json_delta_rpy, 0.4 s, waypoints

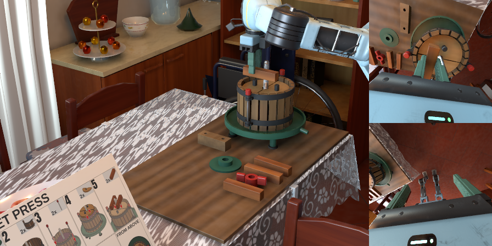R 419 -99 418, 0 0 -100, 0 -100 0, 110. L 455 403 254, 0 0 -100, 26 -96 0, 23. Base. Camera -861 1655 906, 73 -54 -42, -60 -80 -3

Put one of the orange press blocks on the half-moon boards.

{"right": {"position": {"x": -0.1, "y": -0.4, "z": 0.2}}, "left": {"position": {"x": -0.2, "y": 0.0, "z": -6.4}, "grip": 0.12}, "base": {"forward": 0.0, "left": -0.1, "turn_left": 0.0}}
